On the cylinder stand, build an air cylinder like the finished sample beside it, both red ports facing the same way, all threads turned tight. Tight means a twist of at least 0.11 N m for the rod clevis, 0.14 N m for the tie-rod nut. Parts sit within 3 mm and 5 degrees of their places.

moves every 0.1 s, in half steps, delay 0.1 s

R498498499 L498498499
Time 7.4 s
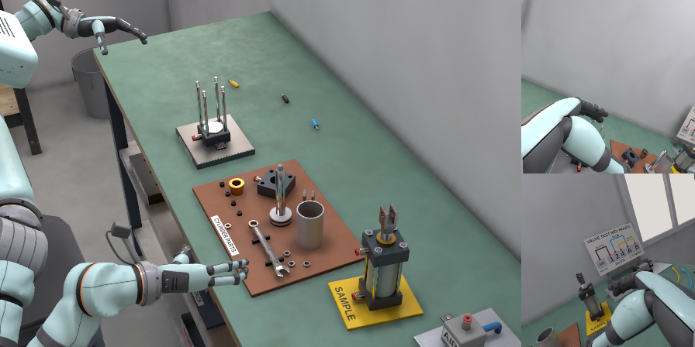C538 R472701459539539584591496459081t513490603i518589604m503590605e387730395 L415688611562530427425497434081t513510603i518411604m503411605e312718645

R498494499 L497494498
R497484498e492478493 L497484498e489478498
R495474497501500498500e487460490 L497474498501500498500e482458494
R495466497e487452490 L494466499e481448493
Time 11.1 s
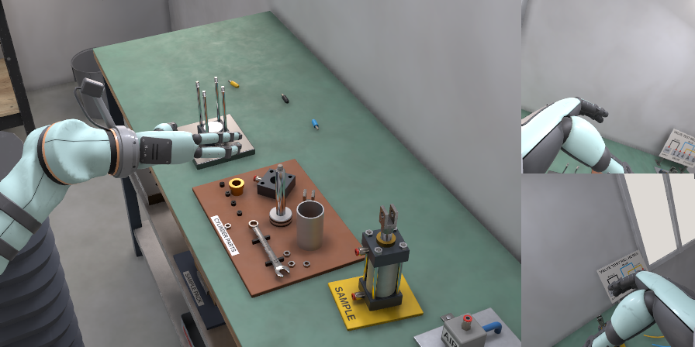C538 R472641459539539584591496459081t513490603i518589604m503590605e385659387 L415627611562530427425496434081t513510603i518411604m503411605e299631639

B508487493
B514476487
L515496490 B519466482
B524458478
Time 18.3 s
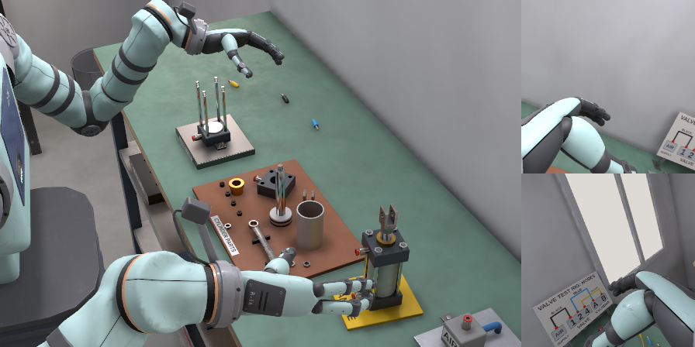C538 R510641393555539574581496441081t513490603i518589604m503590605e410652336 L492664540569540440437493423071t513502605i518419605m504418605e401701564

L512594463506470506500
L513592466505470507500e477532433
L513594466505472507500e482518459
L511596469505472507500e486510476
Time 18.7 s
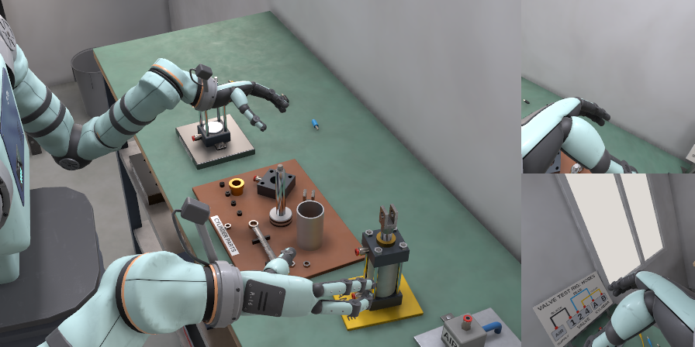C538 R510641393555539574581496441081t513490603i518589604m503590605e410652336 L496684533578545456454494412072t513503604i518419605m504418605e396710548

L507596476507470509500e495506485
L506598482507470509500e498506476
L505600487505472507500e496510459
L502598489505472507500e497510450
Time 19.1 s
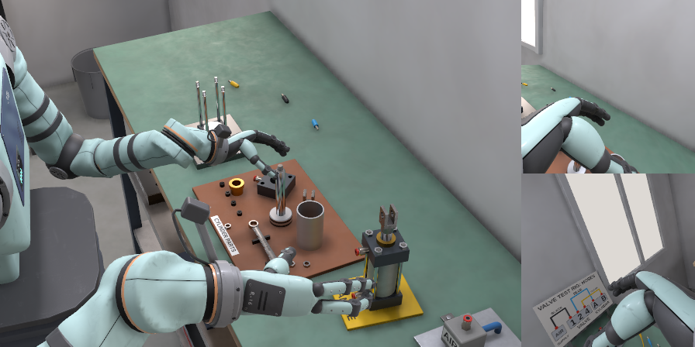C538 R510641393555539574581496441081t513490603i518589604m503590605e410652336 L498709527583552479478496403072t513503604i518419605m504418605e394712543

L500594493506472506500e498508443
L500588496504476505500
L498568499503482506500
L497542501501488505500
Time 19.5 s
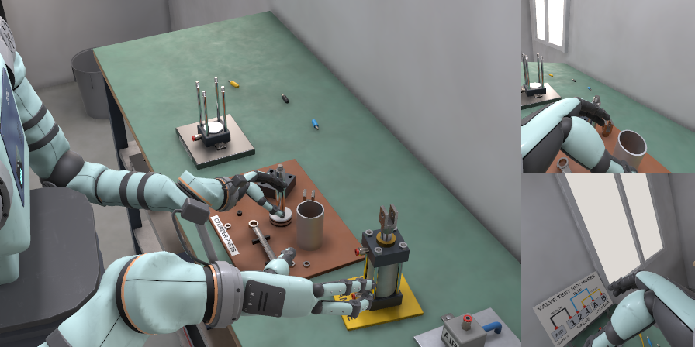C538 R510641393555539574581496441081t513490603i518589604m503590605e410652336 L499728525583556496495499400072t513503604i518419605m504418605e393714531

L497520501501494503500
L498504503500498500500
hold
hold
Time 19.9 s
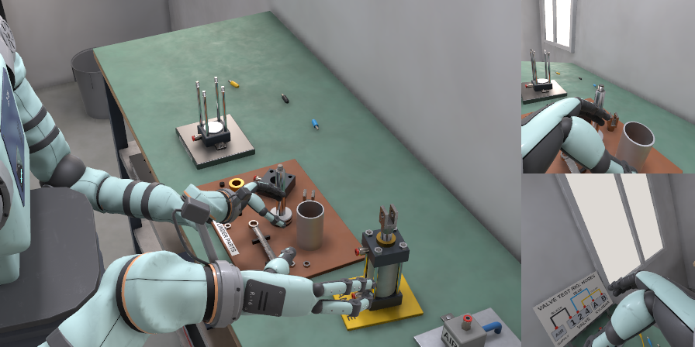C538 R510641393555539574581496441081t513490603i518589604m503590605e410652336 L499734525582557501501500400072t513503604i518419605m504418605e394714528

hold
hold
L499496502
hold
L496496502
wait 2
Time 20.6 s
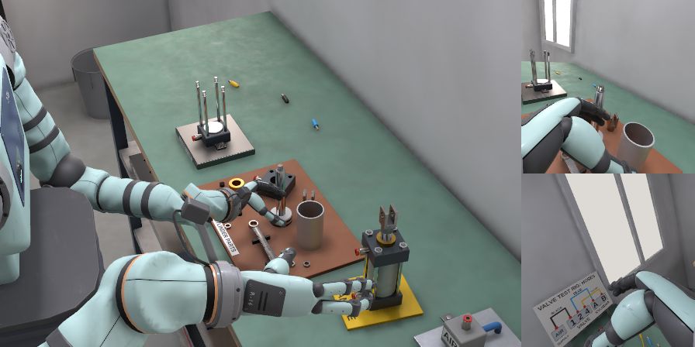C538 R510641393555539574581496441081t513490603i518589604m503590605e410652336 L499734526582557501501500400072t513503604i518419605m504418605e394714528

hold
L511504504
L522514506
L528520507
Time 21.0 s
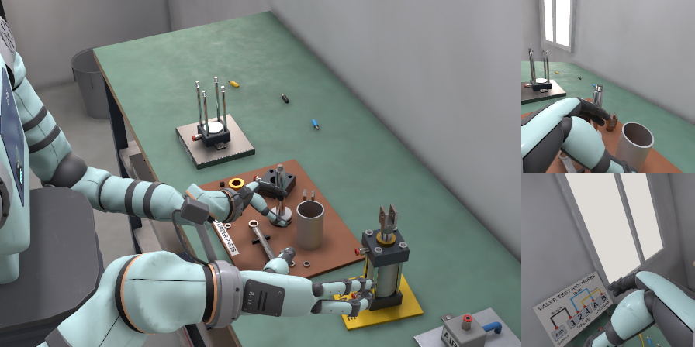C538 R510641393555539574581496441081t513490603i518589604m503590605e410652336 L500735526582557501501500400072t513503604i518419605m504418605e395713528

L532520509
L531520511
L526518511
L523516509e529488506
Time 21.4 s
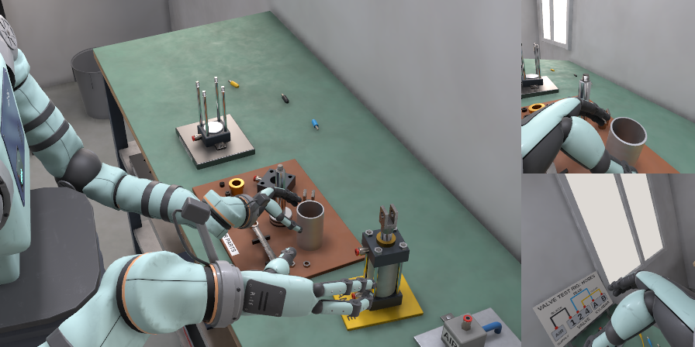C538 R510641393555539574581496441081t513490603i518589604m503590605e410652336 L508740528582557501501500400072t513503604i518419605m504418605e402711528

L521514508e529486506
L519512507e527488502
L516510505
L508504502
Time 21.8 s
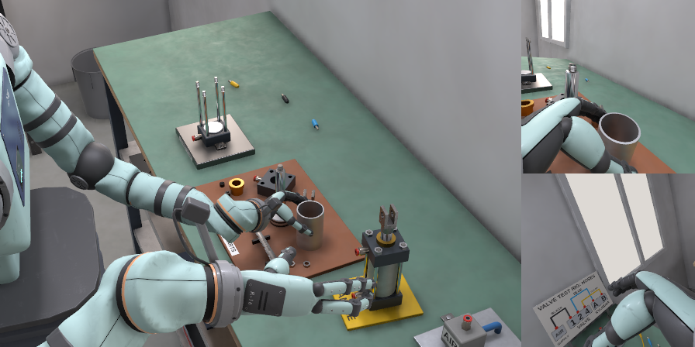C538 R510641393555539574581496441081t513490603i518589604m503590605e410652336 L513744529582557501501500400072t513503604i518419605m504418605e408708529

hold
hold
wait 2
Lt500495500i500505500m500505500
L499498502
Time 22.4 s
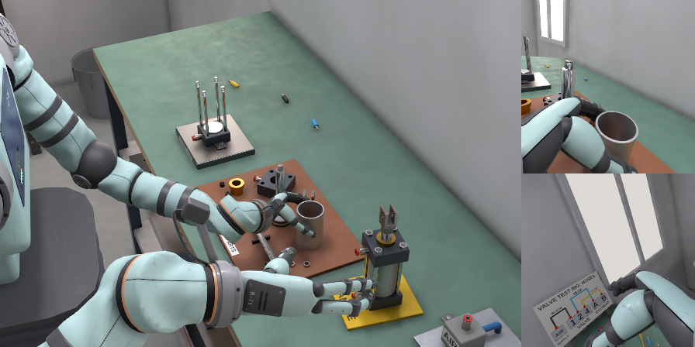C538 R510641393555539574581496441081t513490603i518589604m503590605e410652336 L513745529582557501501500400072t513503604i518419605m504418605e410708529

Lt500495500m500505500
Lt500495500i500504500m500505500
Lt500495500i500505500m500505500
Lt500495500m500505500
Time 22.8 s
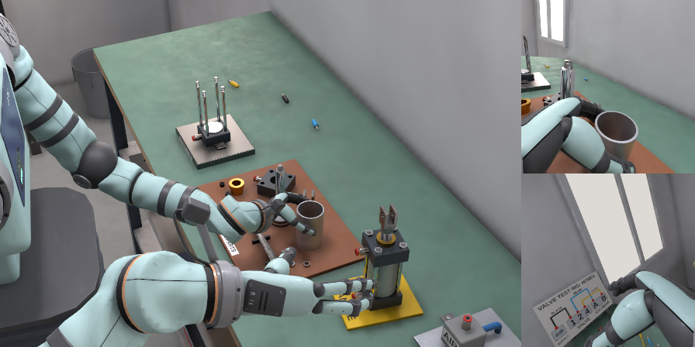C538 R510641393555539574581496441081t513490603i518589604m503590605e410652336 L514745529582557501501500400062t513498605i518424605m504423605e410707529

Lt500496500i500505500m500505500
Lt500496500i500505500m500505500
Lt500501500m499500500
Lt500494500m500501500
Lt500481498i500509499m500505499
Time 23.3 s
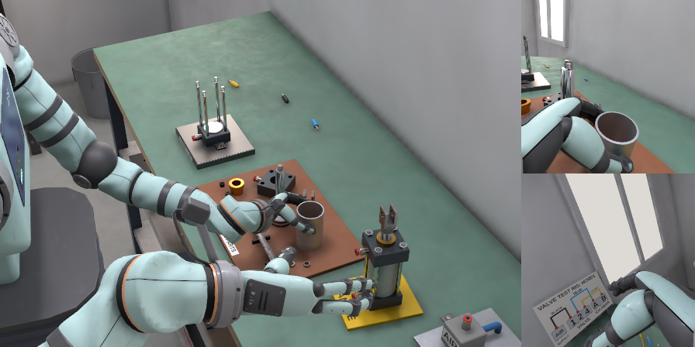C538 R510641393555539574581496441081t513490603i518589604m503590605e410652336 L514745529582557501501500400050t513492605i518430605m503429605e410707529

Lt502470494i500516497m500510498
Lt502469493i499519497m500510498
Lt502469493i499521497m500513498
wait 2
Lt502469492
L497490501
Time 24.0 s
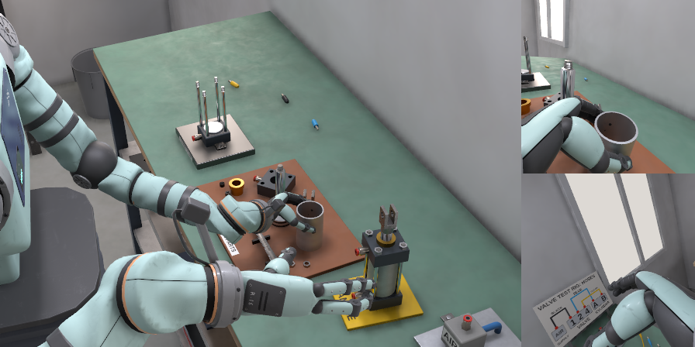C538 R510641393555539574581496441081t513490603i518589604m503590605e410652336 L514745529582557501501500400048t513491605i518431606m503430605e410707529

L499478502
L498462503
L496444502500498500500
L496426502500496500500
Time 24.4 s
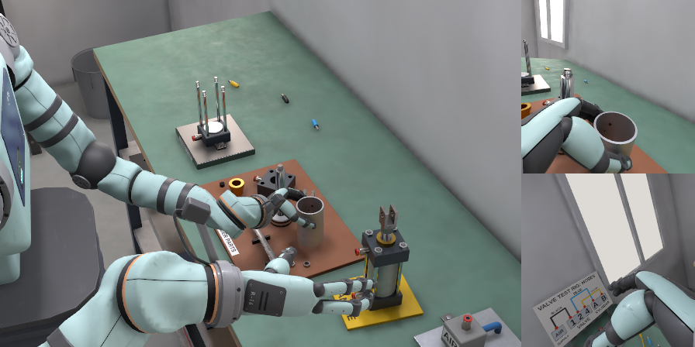C538 R510641393555539574581496441081t513490603i518589604m503590605e410652336 L514742529582557501501500400048t513491604i517431606m503430605e409708529

L495412504500494500500e505496499
L493404508500492500500e512492507
L493402512501490498500e517492503
L485406526501490498500e511494504
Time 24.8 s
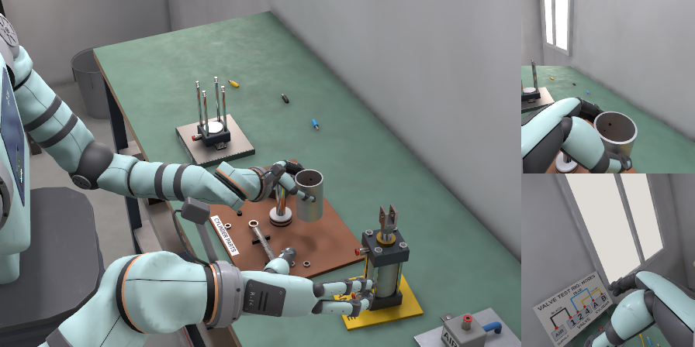C538 R510641393555539574581496441081t513490603i518589604m503590605e410652336 L513722530581558504505500400048t513491604i517431606m503430605e409707529

L472416544500490500500e499500509
L462434561500490500500e489504519
L453456577501490498500e477510535
L448472585501490498500e469512542
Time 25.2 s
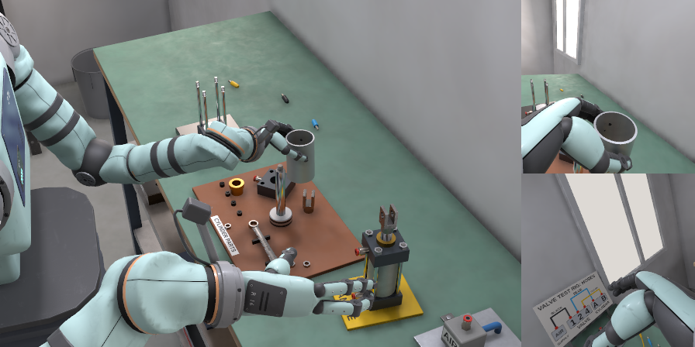C538 R511641393555539574581496441081t513490603i518589604m503590605e410652336 L508705539581558510513500401048t513491604i517431606m503430605e409708532

L447486587500490500500e462512541
L447492587500490500500e459510539
L448492585500490500500e459508539
L448492585501492498500
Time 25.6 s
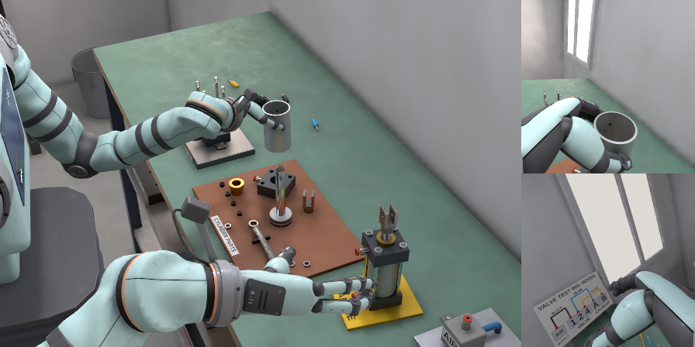C538 R510641393555539574581496441081t513490603i518589604m503590605e410652336 L498701556580558515519500402048t513491604i517431606m503430605e401710541

L448492585501492498500
L447490587500490500500
L446490589500490500500
L447492587500492500500
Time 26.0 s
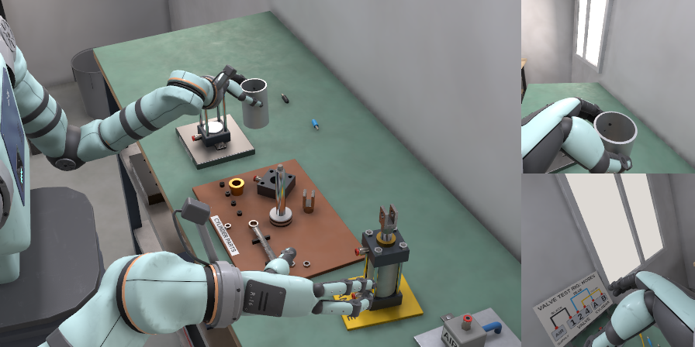C538 R510641393555539574581496441081t513490603i518589604m503590605e410652336 L486700575579557520525500403048t513491604i517431606m503430605e392711549

L447492587500492500500e459494539
L447492587500490500500e460490541
L447492587500490500500e462488538
L448490585502492501500e463488536
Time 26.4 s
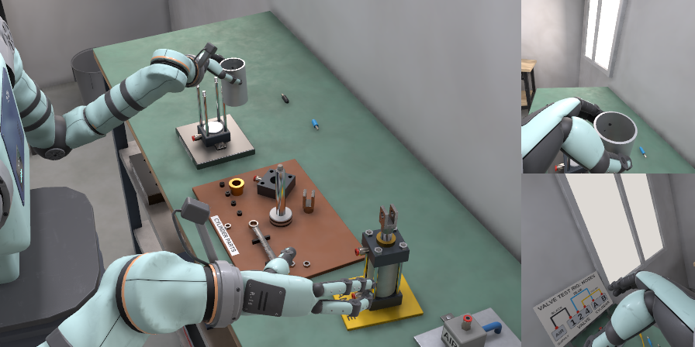C538 R510641393555539574581496441081t513490603i518589604m503590605e410652336 L473698597578557525532499405048t513491604i517431606m503430605e382710557

L450492582502492501500e463486536
L453498572500492500500e467486529
L463504559500492500500e470488520
L474512540500494500500e477492512
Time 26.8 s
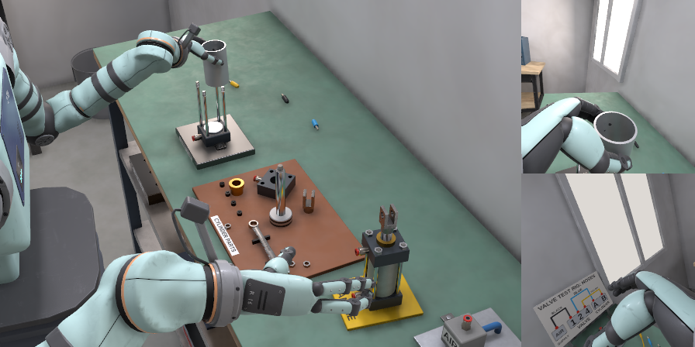C538 R510641393555539574581496441081t513490603i518589604m503590605e410652336 L463697615576558530537500407048t513491604i517431606m503430605e374707565

L486518520500496500500
L494516506
L499506502500498500500
hold
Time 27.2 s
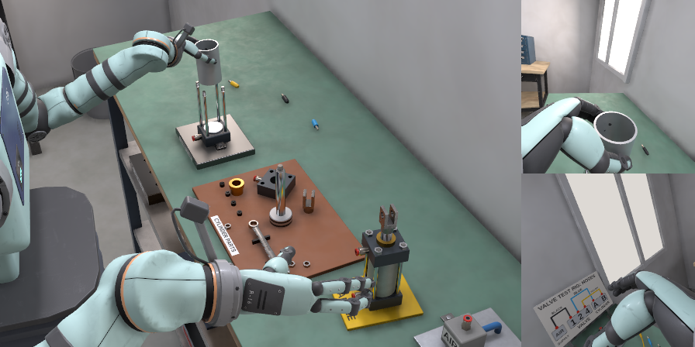C538 R510641393555539574581496441081t513490603i518589604m503590605e410652336 L459701621575558532540500408048t513491604i517431606m503430605e370706566

hold
L498498499
hold
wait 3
L499498497502500501500
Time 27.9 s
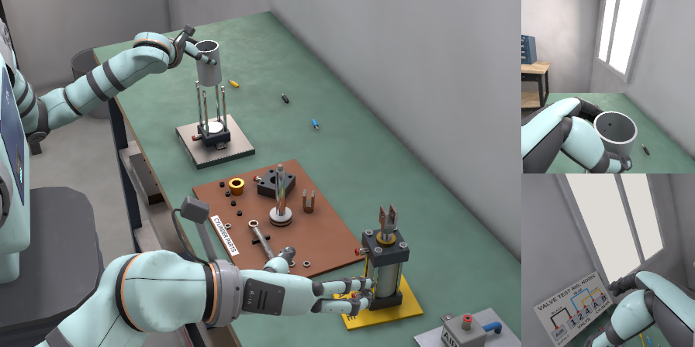C538 R510641393555539574581496441081t513490603i518589604m503590605e410652336 L459702621575558533540500409048t513491604i517431606m503430605e370706566

L499502497501500505500
L498506499
L498506499
L498508499
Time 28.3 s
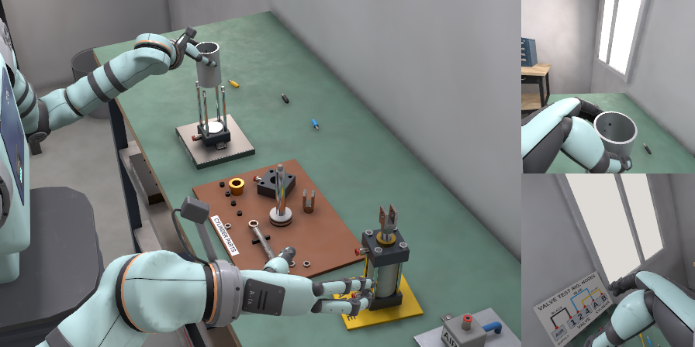C538 R510641393555539574581496441081t513490603i518589604m503590605e410652336 L459703621573559533540501409048t513491604i517431606m503430605e371706566

L498508499
L498508499
L497510501
L499508502
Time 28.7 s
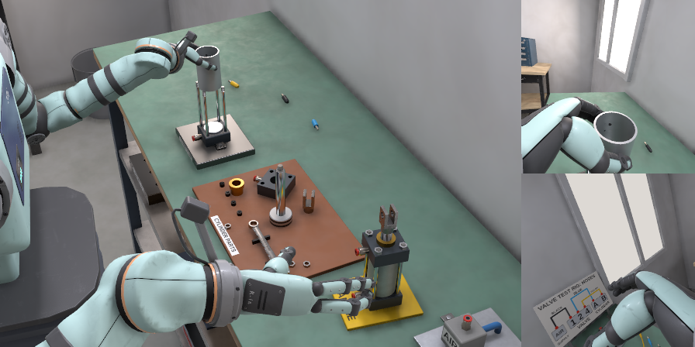C538 R510641393555539574581496441081t513490603i518589604m503590605e410652336 L459705620573559533540501409048t513491604i517431606m503430605e370707565

hold
L498498499
hold
hold
L499514502e495498504
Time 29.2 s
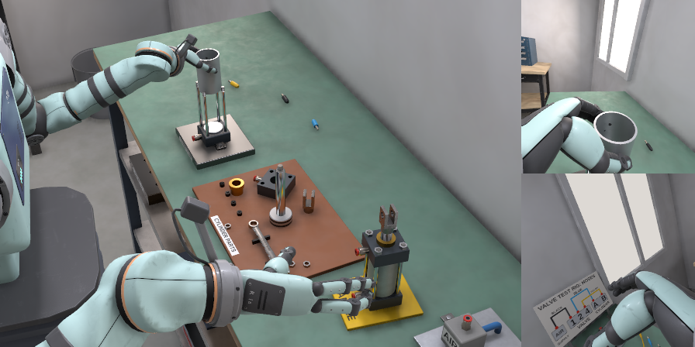C538 R510641393555539574581496441081t513490603i518589604m503590605e410652336 L459706620573559533540501409048t513491604i517431606m503430605e369707565

L499530502e490498501
L497544501e489502496
L498556499e488504493
L497562501e491504492
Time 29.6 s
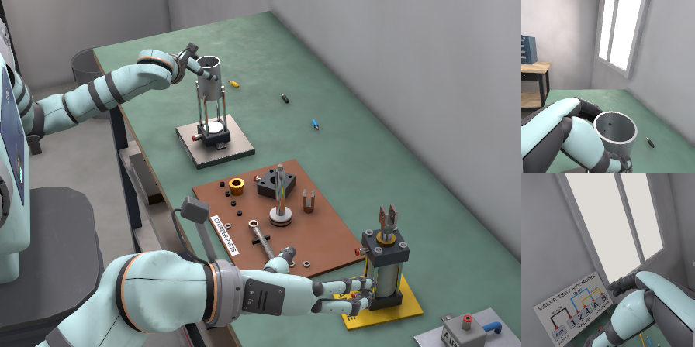C538 R510641393555539574581496441081t513490603i518589604m503590605e410652336 L459713621573559533540501409048t513491604i517431606m503430605e368707565

L497560501e493504491
L498558499e495502493
L498554499
L498540499
